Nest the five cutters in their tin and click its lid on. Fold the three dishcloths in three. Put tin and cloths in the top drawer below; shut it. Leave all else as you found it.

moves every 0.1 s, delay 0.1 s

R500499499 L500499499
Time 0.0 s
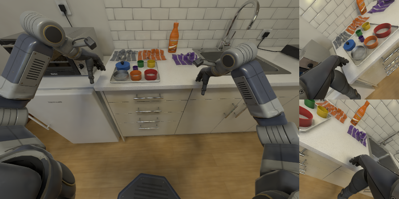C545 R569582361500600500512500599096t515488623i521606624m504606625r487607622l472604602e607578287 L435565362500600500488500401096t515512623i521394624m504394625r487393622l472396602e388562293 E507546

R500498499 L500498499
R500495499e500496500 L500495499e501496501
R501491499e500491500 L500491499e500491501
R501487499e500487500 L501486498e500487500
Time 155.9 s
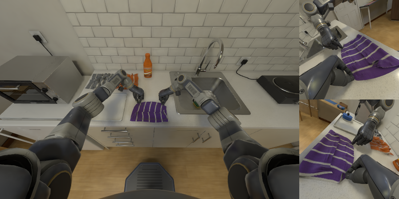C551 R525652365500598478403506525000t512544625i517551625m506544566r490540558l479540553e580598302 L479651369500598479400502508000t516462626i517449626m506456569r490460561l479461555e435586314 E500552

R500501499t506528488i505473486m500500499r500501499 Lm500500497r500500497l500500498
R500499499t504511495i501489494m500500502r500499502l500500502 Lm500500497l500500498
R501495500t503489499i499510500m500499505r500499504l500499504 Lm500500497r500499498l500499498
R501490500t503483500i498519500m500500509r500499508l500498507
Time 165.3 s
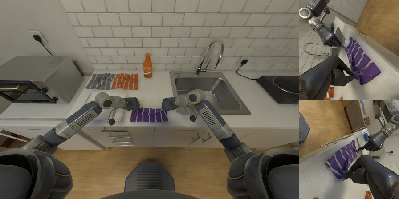C551 R528639345500587549402510482000t507553621i519536619m506547563r490543556l478542551e593615268 L475639345500588548400500500000t512460625i518449626m506455563r490457556l478458551e393602270 E500552

R500504486509502501500 L499504485512500500500
R500505486510502501500e485514463 L499506485512500500500
R500506486510502501500e484512461 L499507486511500500500
R500507487510501501500e487507462 L500508486511500500500
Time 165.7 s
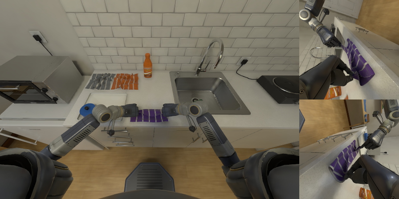C551 R528641339500579562401510487000t507553621i519536619m506547563r490543556l478542551e588623252 L474640339500577564400500500000t512460625i518449626m506455563r490457556l478458551e393608255 E500552

R501507489510501501500e501498467 L500508486511500500500
R501508490509501501500e514491474 L500509487511500500500
R500510489507501501500e517489479 L500510488510500500500
R500511489506501501500e517488484 L500512489509500500500e499497482
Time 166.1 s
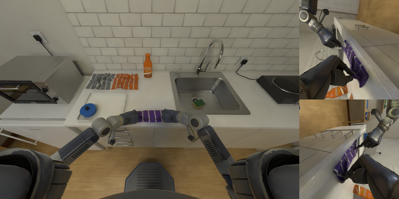C551 R528644335500568573401510491000t507553621i519536619m506547563r490543556l478542551e587622237 L474644334500565576400500500000t512460625i518449626m506455563r490457556l478458551e394610242 E500552

R500511490504500501500e516488488 L500513491508500500500e497496488
R500509493503500500500e513490494 L500510493505500500500
R500506495e511492498 L500506495503500500500
R500503497 L500504497
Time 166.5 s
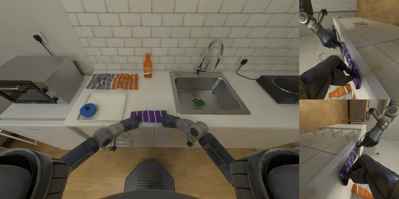C551 R528648332500563578401510492000t507553621i519536619m506547563r490543556l478542551e594617232 L474648330500556583400500500000t512460625i518449626m506455563r490457556l478458551e394608235 E500552

L500501498
R500500499
hold
R500499499501500500500t510519491 L500499499501500500500t504484494
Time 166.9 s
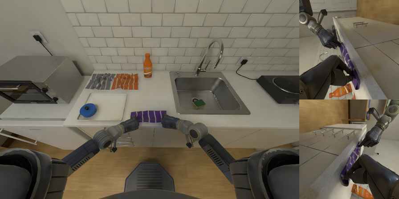C551 R528649331500562578401510492000t507553621i519536619m506547563r490543556l478542551e595616232 L474649330500555584400500500000t512460625i518449626m506455563r490457556l478458551e394609234 E500552

Rt509508496i500498498m500498502r500499502l500499501 Lt504492497i500507497m500500502r500501502l500501501
R501499498t508486502i497520505m500497507r500499503l501497503e507496503 L499500499500500500500t503507499i498491500m500501507r500501504l501502506
Rt506477504i495536507m500496508r500498508l501498507 Lt503517500i497481500m500501507r500503507l501502505
Rt505468504i496532506m500499508r500499505 Lt503518500i497480500m500500506r500502507l501501507
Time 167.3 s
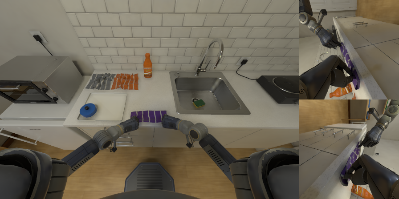C551 R528649331500562579401510492000t509551620i519539619m506544567r490542558l478540553e597615232 L474649330500554584400500500000t514463624i517445625m506456567r490458559l479460554e394608234 E500552

Rt506463505i494541506m500500505l500500504 Lm500500505r500501505
Rt511464504i496535502m500500502r500500502 Lt500505500i500495500m500501503r500500502l500500502
Rt503491500i499508500m500500502l500500502 Lt500501500m500500502r500500502l500500501
Rt500504501i501495501r500500502 Lm500500501r500500501
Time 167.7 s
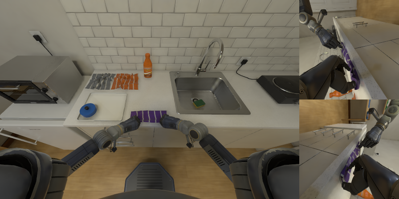C551 R528648331500562579401510492034t517513624i514581624m506543573r490541564l478539558e597615233 L474649330500554584400500500022t515479625i515428626m507457573r490460565l479461559e394608234 E500552

R500500499t498509500i501490501
Rr500499501l501500500
Rr500499501
Rt500501500
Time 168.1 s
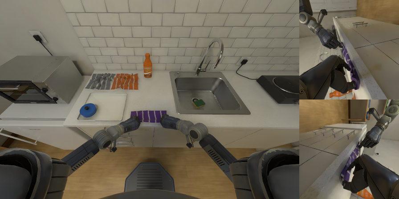C551 R528649331500562579401510492021t515522624i515572626m507543574r490540566l479539560e597615233 L474649330500554584400500500022t515479625i515428626m507457574r490460566l479461560e394608234 E500552

R500499498 L500499498
R500499497e507495503 L499499497
R501500497e510493504
R501500497e509493503 L499500498
R501499497e508494503 L498500498
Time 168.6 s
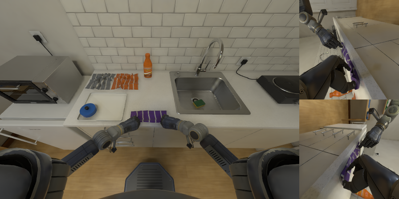C551 R528649331500562579401510493021t515522624i515572626m507543574r490540566l479539560e600614233 L473649329500554584400500500022t515479625i515428626m507457574r490460566l479461560e394608234 E500552

R501499497e508494503 L498499497
R500499497e507494503 L498499497
R500499496e507494503 L498499498
R501500497e506495502 L498499497
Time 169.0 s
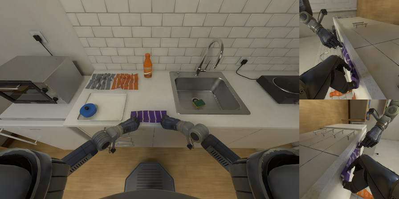C551 R528649330500562579401510493021t515522624i515572626m507543574r490540566l479539560e603611235 L473649329500554584400500500022t515479625i515428626m507457574r490460566l479461560e393607233 E500552

R501499497e506495503 L499498496
R501498496e507493502 L498497495
R501498495e507493501 L498496494
R502497494e507492500 L497495493
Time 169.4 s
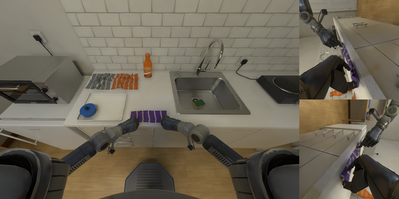C551 R529648329500562579401510493021t515522624i515572626m507543574r490540566l479539560e606608236 L472648327500554584400500500022t515479625i515428626m507457574r490460566l479461560e392606232 E500552

R503495493e508492499 L497493493499500500500
R503493493499500500500e508491499 L498489494497500500500e492492504
R502492494498501501500e507491500 L498486497494500500500e488489512
R502488495496502503500e508490504 L499481499491500500500e487488518
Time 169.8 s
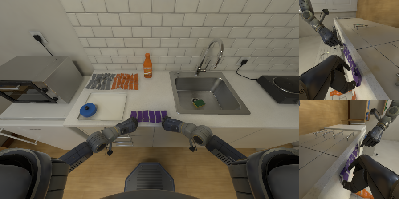C551 R530646326500563578401510493021t515522624i515572626m507543574r490540566l479539560e609605236 L471644325500557582400500500022t515479625i515428626m507457574r490460566l479461560e390603231 E500552

R501483496494503504500e509490508 L499479500489500500500e487488523
R501479498492505505500e506494510 L498480504488500500500e488487529
R500478502490505505500e502499512 L498481509487500500500e490487535
R499480509489503503500e501501525 L497483515487500500500e494489538
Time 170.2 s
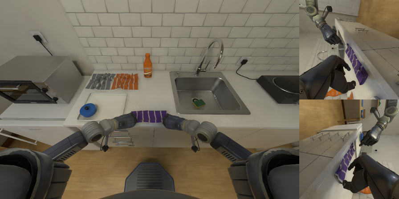C551 R530638325500571571400503498021t515522624i515572626m507543574r490540566l479539560e612601239 L470636326500571571400500500022t515479625i515428626m507457574r490460566l479461560e384597242 E500552

R498482517488502502500 L497485520487500500500e495487540
R497483523487501501500 L497486522487500500500
R496483526487500500500 L497486523488500500500
R496483526487500500500 L497485522488500500500
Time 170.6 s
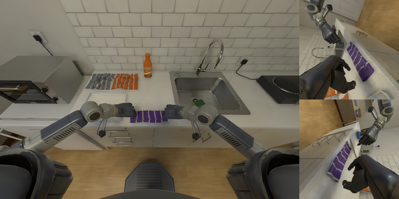C551 R529631332500583555400500500021t515522624i515572626m507543574r490540566l479539560e613600254 L468630334500584555400500501022t515479625i515428626m507457574r490460566l479461560e382590259 E500552

R496484524488501500500 L497486520488500500500
R497487519491501500500 L498489515491500500500
R498491512494500500500 L499492510494500500500
R499495504 L499496504
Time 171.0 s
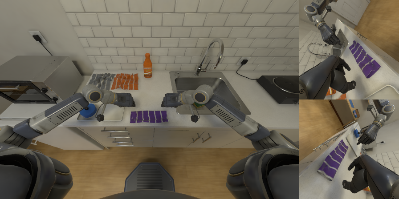C551 R528625341500591540400500500021t515522624i515572626m507543574r490540566l479539560e611593274 L467625342500592540400500501022t515479625i515428626m507457574r490460566l479461560e383583273 E500552

R500498500
R501499499500500500500 L500499498500499500500
hold
R500500499
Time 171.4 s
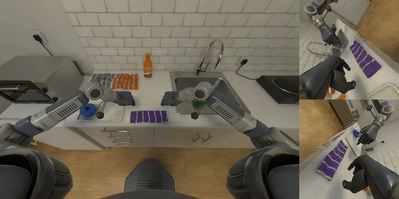C551 R527624343500592539400500500021t515522624i515572626m507543574r490540566l479539560e611592277 L467625343500592539400500500022t515479625i515428626m507457574r490460566l479461560e383582275 E500552

hold
hold
L500500499
R499499499 L500500499
hold
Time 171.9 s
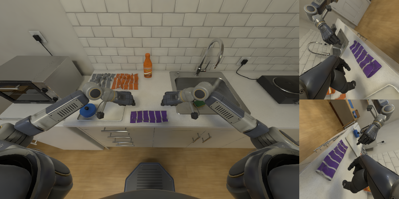C551 R527625342500592539400500500021t515522624i515572626m507543574r490540566l479539560e611592277 L467625343500592539400500500022t515479625i515428626m507457574r490460566l479461560e383582275 E500552

R500500499
hold
hold
B503503500
B511512500
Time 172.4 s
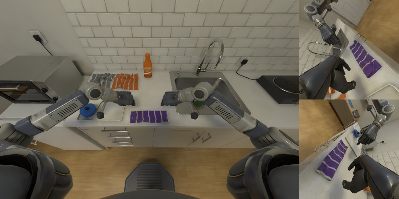C551 R527625343500592539400500500021t515522624i515572626m507543574r490540566l479539560e611592277 L467625343500592539400500500022t515479625i515428626m507457574r490460566l479461560e383582275 E500552

B521523500
L495502503 B528531500
B528531500
B522523500
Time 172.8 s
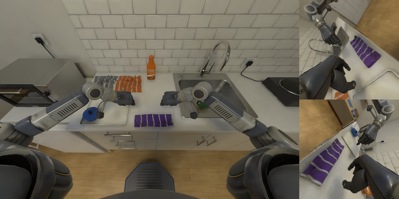C551 R526625343500592539400500500021t515522624i515572626m507543574r490540566l479539560e611592276 L466625343500592539400500500022t515479625i515428626m507457574r490460566l479461560e384582274 E500552

B511511500
hold
hold
hold
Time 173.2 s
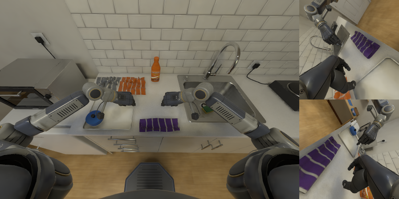C551 R528625341500592539400500500021t515522624i515572626m507543574r490540566l479539560e612592275 L468625342500592539400500500022t515479625i515428626m507457574r490460566l479461560e384582274 E500552

hold
hold
hold
hold
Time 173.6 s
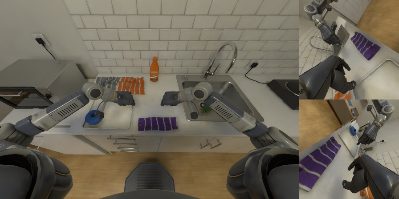C551 R527625343500592539400500500021t515522624i515572626m507543574r490540566l479539560e610592277 L467625343500592539400500500022t515479625i515428626m507457574r490460566l479461560e383582276 E500552

hold
hold
R497501503t500502500i500497500 L498500503t500497500i500504500
R490502509t500503499i500496499 L493502510t500495499i500505499
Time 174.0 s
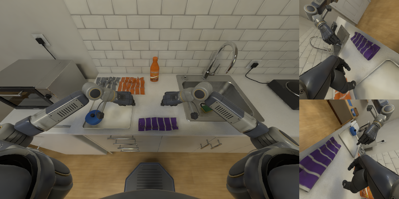C551 R527625343500592539400500500021t515522624i515572626m507543574r490540566l479539560e610592277 L467625343500592539400500500021t515478625i515428626m507457574r490460566l479461560e383582275 E500552

R484504516t501512497i502487497m500500498r500500498l500500498 L489504516t501486497i501514497m500500498r500500498l500500498
R480505521501500500500t500503500i500496500m499500500r501500500l500499500 L486505520501500500500t500496499i500505499m499500500r499500500l501500500
R478505522502500500500t500510498i501490498m500500498r500500499l500500499 L484505522502500500500t501492498i501509498m500500498r500500498l500500498
R478505521t499495502i499506502m500500501r500500501l500500501 L484505522t499506502i499493502m500500502r500500501l500500501
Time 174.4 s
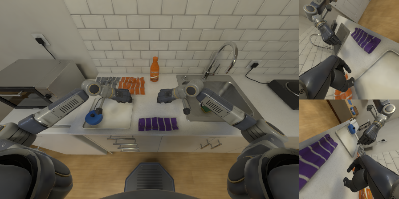C551 R520627350500592539400500500010t516529623i516564624m506543573r490540565l479539559e606592284 L462627351500592539400500500007t516469623i516438624m506457573r490460565l479461559e384583276 E500552

R478505521i499506501 L485505522501500500500e504501507
R478505522501500500500r500500501 L485506522e505500509
R478505522502500500500 L485505523501500500500t500503500e506501510
R478505522 L485505522502500500500e506502509
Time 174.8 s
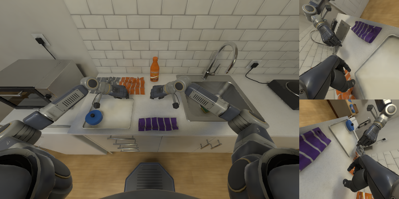C551 R510629361501591541400501500016t515525625i515568625m506543574r490540566l478539560e597591295 L455630361500591540400500500015t515474625i515432626m506457575r490460566l478461559e386584279 E500552

R479505522501500501500 L485505522
R479505521502500501500 L484505522
R479505521 L485505522501500501500
R479505522e474494517 L485505522
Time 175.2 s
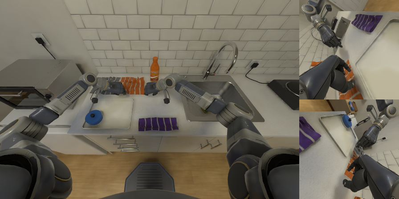C551 R500632371500591542400500500016t515525625i515569625m506543574r490540566l478539560e587590303 L448632372500591542400500500016t515475624i515432626m506457575r490460566l478461560e389585283 E500552

R479506522e474492516 L486507521501500500500
R480508521502500500500 L487509521
R484512520 L490513519501500500500
R487516519 L492516518
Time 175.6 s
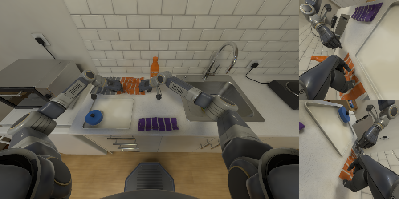C551 R490636381500590543400500500016t515525625i515569625m506543574r490540566l478539560e575588310 L441636382501590543400500500016t515475624i515431626m506457575r490460566l478461560e394586289 E500552

R490520519 L494519517
R492521518 L496519516
R495516513 L497515512
R497510508 L498509507
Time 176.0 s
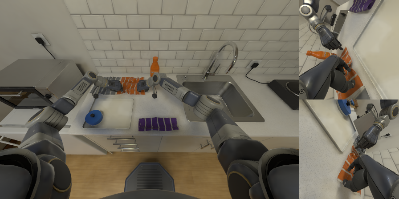C551 R486645390500590543400500500016t515525625i515569625m506543574r490540566l478539560e563589312 L438645390501590543400501500016t515475624i515431626m506457575r490460566l478461560e401588295 E500552

R499504503 L499503502
R500500499 L501500499
hold
hold
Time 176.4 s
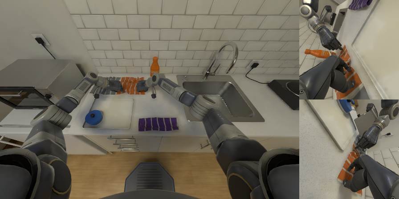C551 R485647392500590544400500500016t515525625i515569625m506543574r490540566l478539560e559589312 L438647391501590543400500500016t515475624i515431626m506457575r490460566l478461560e404588297 E500552

hold
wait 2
R502499498 L501498498
hold
L501498499
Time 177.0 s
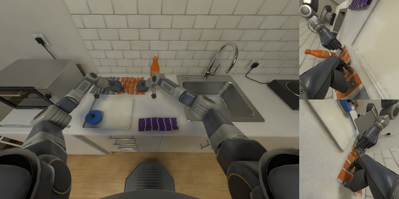C551 R485647392500590544400500500016t515525625i515569625m506543574r490540566l478539560e559589312 L438647391500590543400500500016t515475624i515431626m506457575r490460566l478461560e404588297 E500552

hold
R501499499
L501500498
R501501498 L500501498
R500503498 L500503498e502498503
R500506498 L500506499
